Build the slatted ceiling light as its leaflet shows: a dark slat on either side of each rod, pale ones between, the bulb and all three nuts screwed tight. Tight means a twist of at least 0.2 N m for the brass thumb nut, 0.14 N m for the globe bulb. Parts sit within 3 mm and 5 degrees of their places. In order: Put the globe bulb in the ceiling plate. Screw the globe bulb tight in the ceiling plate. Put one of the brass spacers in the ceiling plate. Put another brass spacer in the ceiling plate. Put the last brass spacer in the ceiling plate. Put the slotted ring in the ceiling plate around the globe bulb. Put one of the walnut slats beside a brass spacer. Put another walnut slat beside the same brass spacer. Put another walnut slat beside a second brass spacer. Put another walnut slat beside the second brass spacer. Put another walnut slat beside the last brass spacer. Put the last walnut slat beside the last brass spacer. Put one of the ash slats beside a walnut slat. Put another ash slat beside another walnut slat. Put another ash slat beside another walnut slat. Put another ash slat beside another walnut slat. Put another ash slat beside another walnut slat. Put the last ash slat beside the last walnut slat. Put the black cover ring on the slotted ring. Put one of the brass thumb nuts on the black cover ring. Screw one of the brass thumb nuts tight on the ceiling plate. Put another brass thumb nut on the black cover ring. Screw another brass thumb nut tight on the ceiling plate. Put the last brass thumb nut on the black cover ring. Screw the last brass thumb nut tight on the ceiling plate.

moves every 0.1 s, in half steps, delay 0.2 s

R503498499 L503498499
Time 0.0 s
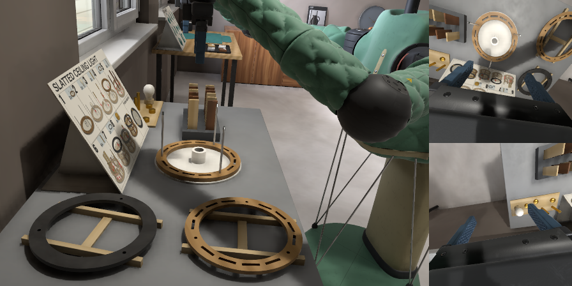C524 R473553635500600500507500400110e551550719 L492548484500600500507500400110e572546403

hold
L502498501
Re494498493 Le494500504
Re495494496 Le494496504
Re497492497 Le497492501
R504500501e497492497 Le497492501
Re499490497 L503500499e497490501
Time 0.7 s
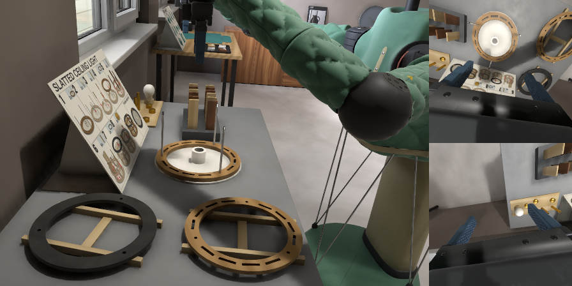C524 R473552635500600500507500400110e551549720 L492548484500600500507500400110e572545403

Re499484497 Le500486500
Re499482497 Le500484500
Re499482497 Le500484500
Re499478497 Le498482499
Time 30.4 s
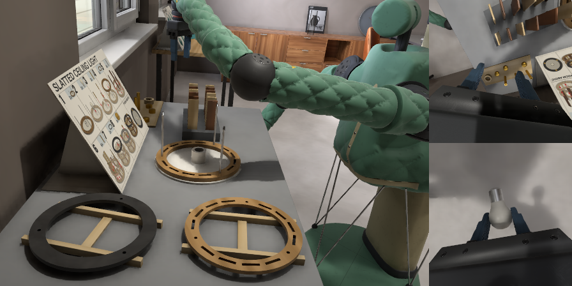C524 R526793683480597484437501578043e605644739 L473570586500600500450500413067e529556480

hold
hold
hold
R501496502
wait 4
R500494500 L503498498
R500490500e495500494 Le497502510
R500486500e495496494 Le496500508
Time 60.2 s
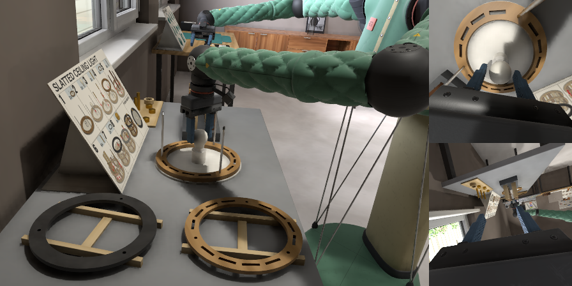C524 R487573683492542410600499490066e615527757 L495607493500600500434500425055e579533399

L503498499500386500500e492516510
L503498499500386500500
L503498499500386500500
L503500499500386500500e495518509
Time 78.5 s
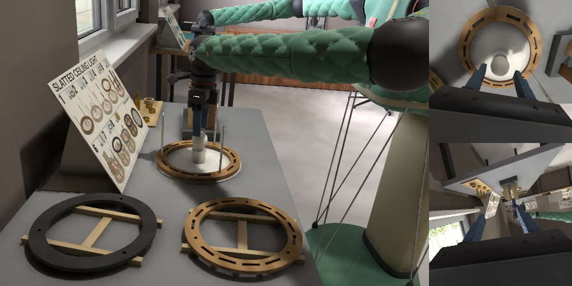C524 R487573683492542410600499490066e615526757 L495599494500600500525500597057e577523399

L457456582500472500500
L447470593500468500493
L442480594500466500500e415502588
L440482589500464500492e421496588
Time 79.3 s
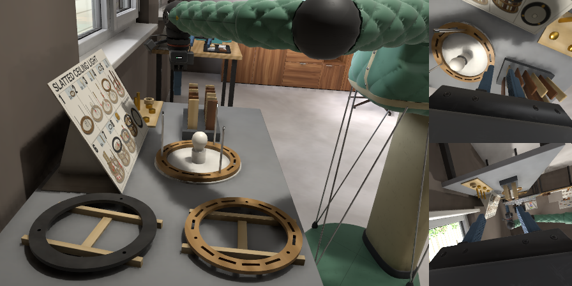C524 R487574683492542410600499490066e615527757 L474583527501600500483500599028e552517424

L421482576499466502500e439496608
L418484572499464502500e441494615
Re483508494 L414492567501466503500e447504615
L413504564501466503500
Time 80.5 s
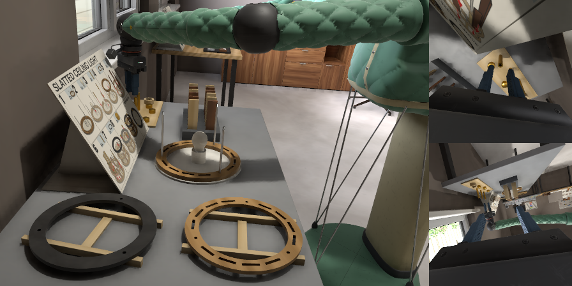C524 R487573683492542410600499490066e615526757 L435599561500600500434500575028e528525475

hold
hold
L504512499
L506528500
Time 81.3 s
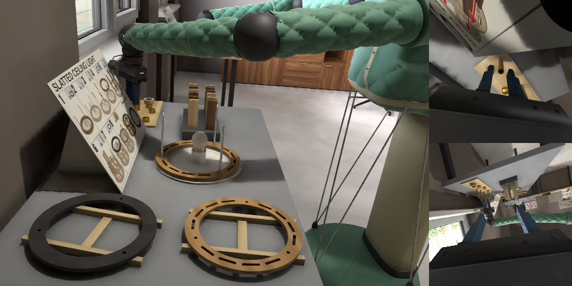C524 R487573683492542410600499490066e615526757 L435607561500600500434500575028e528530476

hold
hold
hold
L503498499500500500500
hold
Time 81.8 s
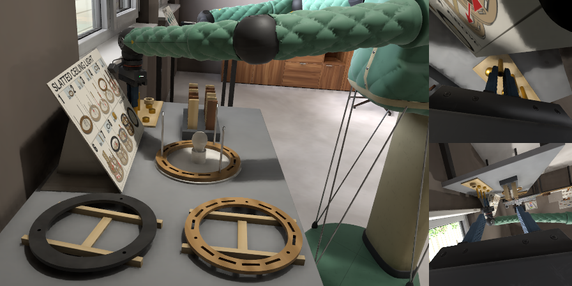C524 R487573683492542410600499490066e615526757 L435609561500600500434500575012e529532476

hold
L503478499
L503454499e494482517
L501422498e493464512
L503402497e495458509
L507390492e493456506
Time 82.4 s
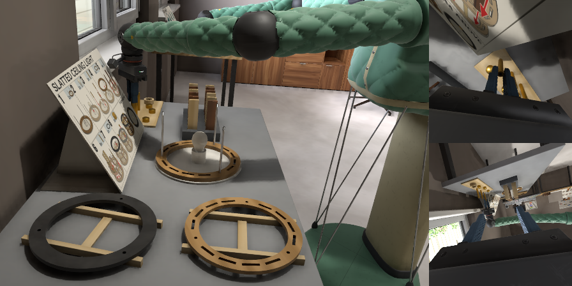C524 R487574683492542410600499490066e615526757 L435604561500600500434500575012e528530476

L514388486e497454497
L526400469e505458474
L541410453
L554428434
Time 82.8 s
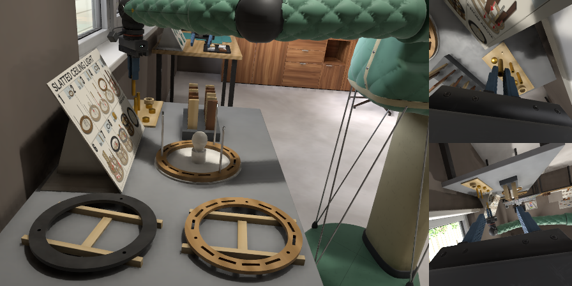C524 R487573683492542410600499490066e615526757 L437582559500600500434500575012e528519472

L564444423
L571458417e533488416
L574470414e539490416
L574478414e543496418
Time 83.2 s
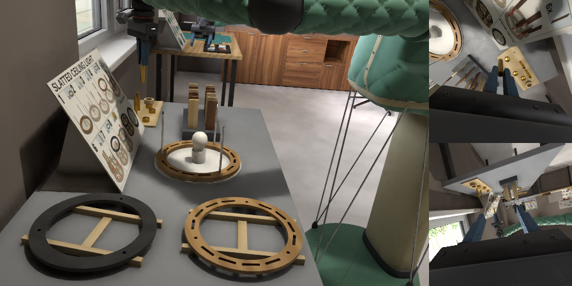C524 R487573683492542410600499490066e615526757 L448568546499600500434500575012e534511455

L575482412e547498419
L574482414e550496422
L575482412
L575482412
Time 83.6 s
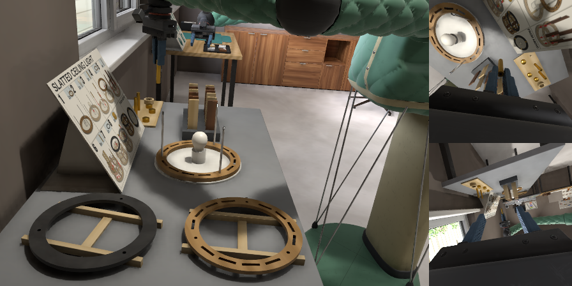C524 R487573683491542410600499490066e615526757 L463564528499600500434500575012e544508434

L575482412
L574482414e561496433
L574482414
L575482412
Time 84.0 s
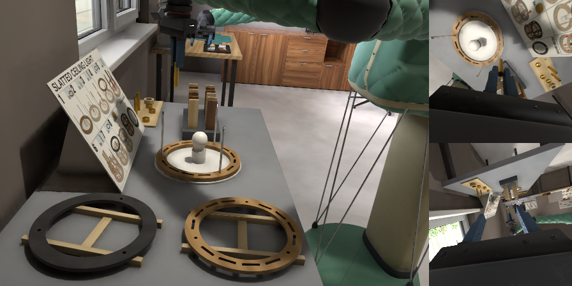C524 R487573683491542410600499490066e615527757 L478560511499600500434500575012e558508416

L575484412
L572482413e574498442
L575486412e581496442
L574498414
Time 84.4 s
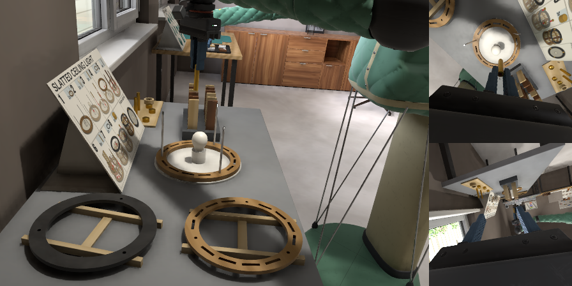C524 R487573683492542410600499490066e615526757 L493557493500600500434500575012e575507400

L569514421
L556540435
L538558454
L520558475
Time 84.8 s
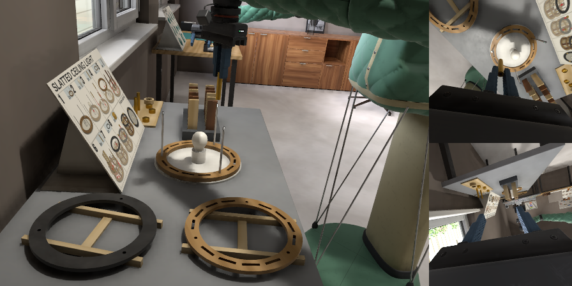C524 R487573683491542410600499490066e615526757 L507558476500600500434500575012e594507387

L508546490
L505526498
hold
hold
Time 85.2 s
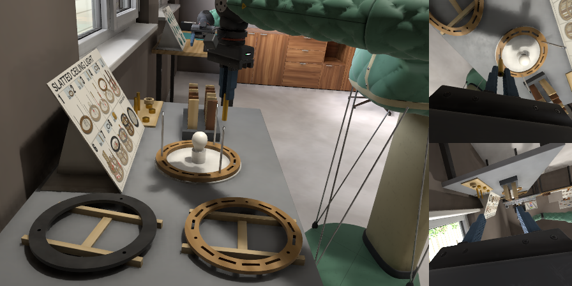C524 R487574683492542410600499490066e614527757 L511570472500600500434500575012e601512384

hold
L501506498
L499516497e487504506
L501518498e490504505
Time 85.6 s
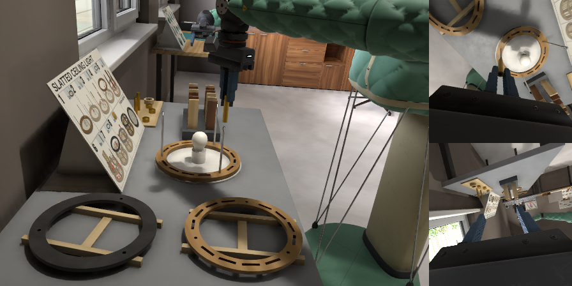C524 R487573683492542410600499490066e615526757 L511570472500600500434500575012e602512383

L503514499e490504505
L503510499e490504505
L503512499
L503510499
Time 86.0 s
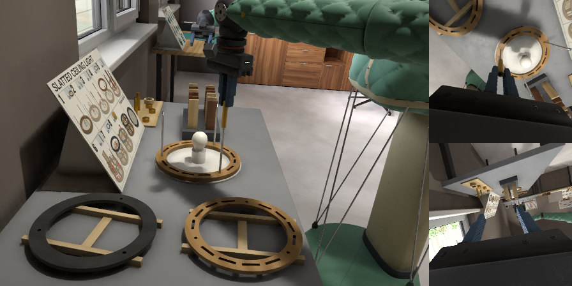C524 R487573683492542410600499490066e614526757 L511574472500600500434500575012e601513384

L503510497
L503506497
hold
hold
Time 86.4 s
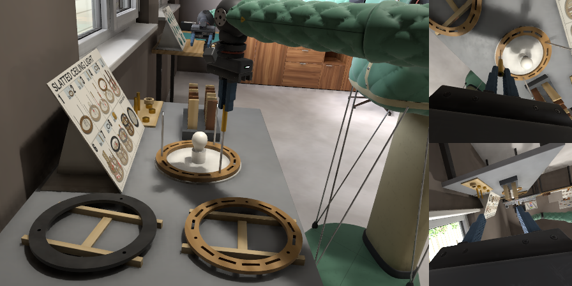C524 R487573683492542410600499490066e615526757 L511576472500600500434500575012e601513384

L501514498
L501534498
L503562499
L503576499
L503588497e486528508
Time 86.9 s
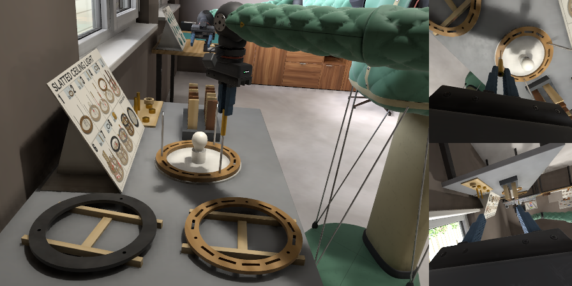C524 R487573683492542410600499490066e615526757 L511580472500600500434500575012e601515384

L501584498e484524509
L503568499
L503550499
L503532499
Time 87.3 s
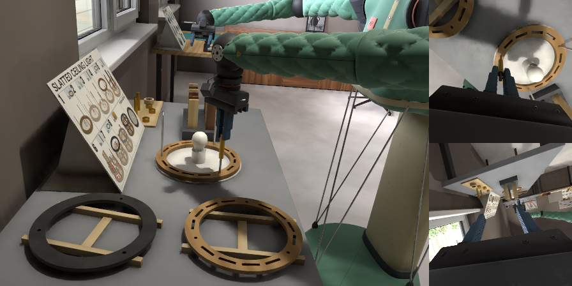C524 R487573683492542410600499490066e614526757 L511597472500600500434500575012e600520385

L503522499
L503512499
hold
hold
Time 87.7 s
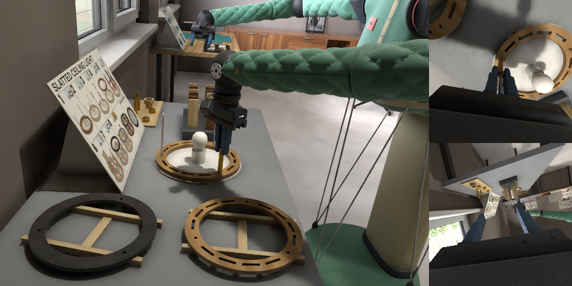C524 R487573683492542410600499490066e614526757 L511606472500600500434500575012e599524385

hold
hold
L501498498500500500514
hold
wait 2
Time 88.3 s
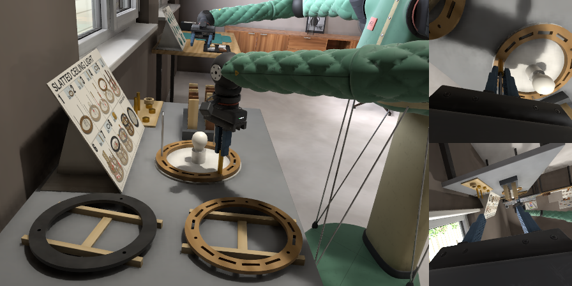C524 R487573683492542410600499490066e614526757 L511607472500600500434500575012e599524385

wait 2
L503486499
L503466499
L501438498
L503414499
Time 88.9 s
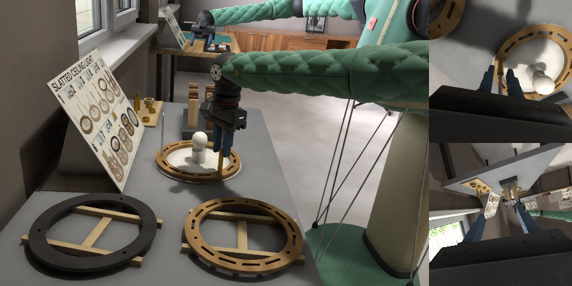C524 R487573683492542410600499490066e615526757 L511606472500600500434500575026e599524385

L501396503e496468499
L495386507e489460502
L484402522e464468517
L466418545e440474529
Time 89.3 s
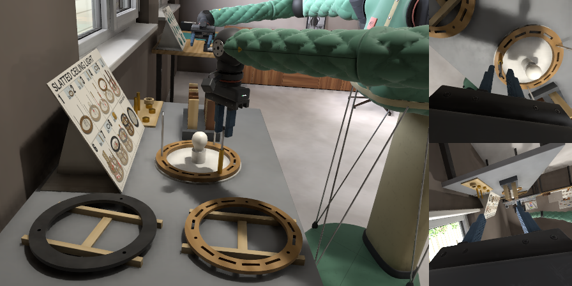C524 R487573683492542410600499490066e615526757 L510589472500600500434500575026e600518384

L452446568
L441468581
L438490588
L435496591
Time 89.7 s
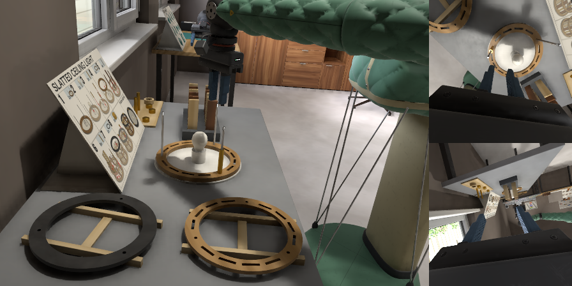C524 R487573683492542410600499490066e614527757 L504572481500600500434500575026e591512389

L435500591e401504579
L435502591e407502581
L437502590501498503500e412506585
Re487508495 L434502593e413508592
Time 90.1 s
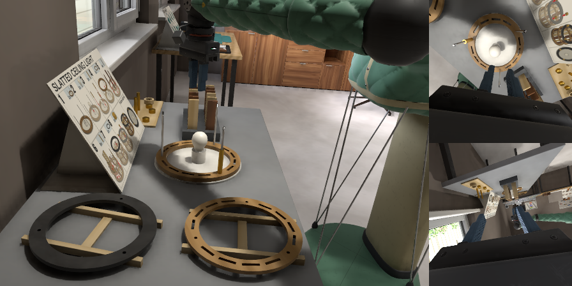C524 R487574683492542410600499490066e615526757 L490572500501600500434501575026e571513403

L435502589e416504595
L434502593
L435500591
L435500591
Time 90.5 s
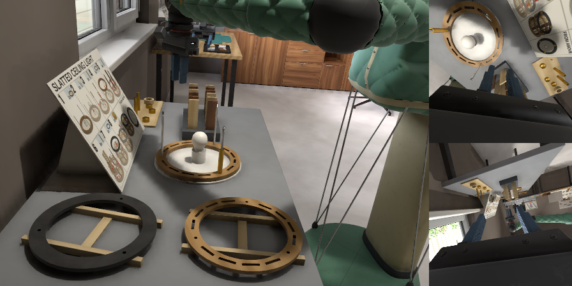C524 R487574683492542410600499490066e615526757 L476573519500600500433500574026e555513420

L435502589e435506608
L435502591
L435502591
L435506589500498500500
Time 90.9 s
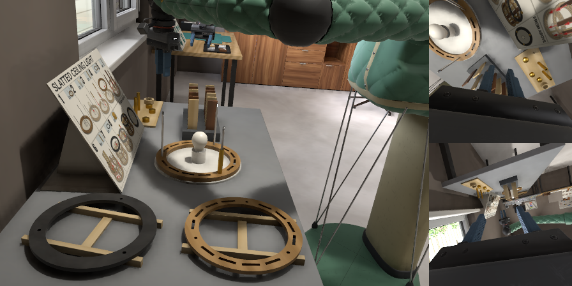C524 R487573683492542410600499490066e615526757 L462574539500600500433500574026e541513440

L435510589e453514628
L437520586e459516630
L441536579e466524628
L449556571
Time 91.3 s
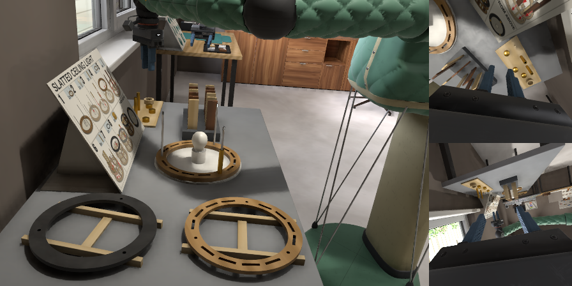C524 R487574683492542410600499490066e615526757 L447575559501600500432501574026e531515463

L461572554
L478590530
L491586512
L498568499e501544537
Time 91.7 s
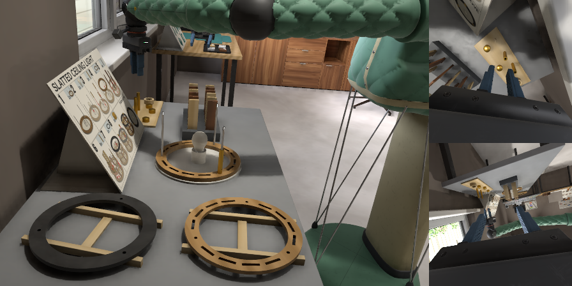C524 R487573683492542410600499490066e615526757 L436586574501600500432501573026e526520484

L501540496501500503500e501524526
hold
hold
hold
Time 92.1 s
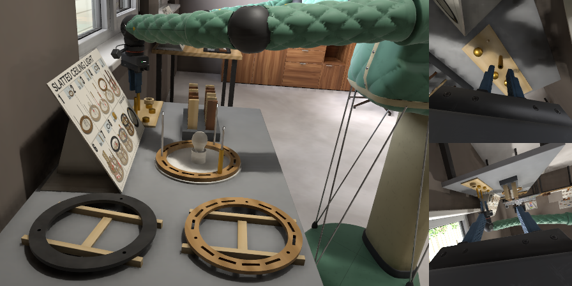C524 R487573683492542410600499490066e615526757 L435601576501600500432500574026e526528488

L503498499
L503506499
L503520499
L503532499
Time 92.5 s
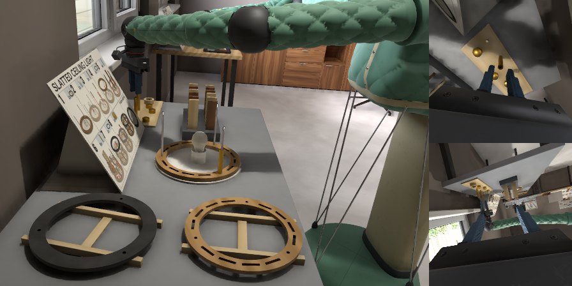C524 R487573683492542410600499490066e615526757 L435602576500600500432500574026e526528488

L503532497
L501522496
L501510496
hold
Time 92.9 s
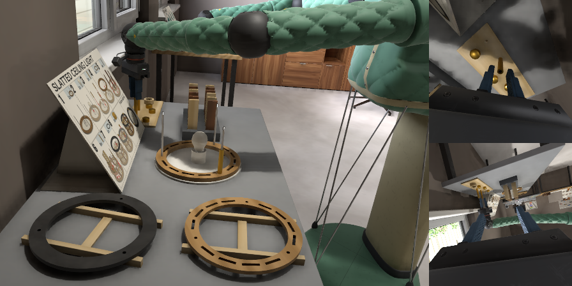C524 R487573683492542410600499490066e615526757 L435608576500600500432500574026e526531489

hold
L503496499500500500482
hold
hold
